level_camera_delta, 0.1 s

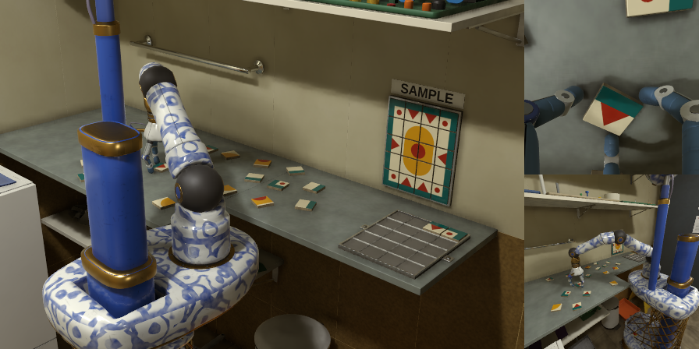R -319 824 2010, 1 100 0, 58 -1 81, 68, tips 0 -42 147, 36 21 146, -36 21 147. Base. Camera 838, 0 39 92, 100 -1 0

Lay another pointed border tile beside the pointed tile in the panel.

R500502499499500500497t500503500i498498500m503498500
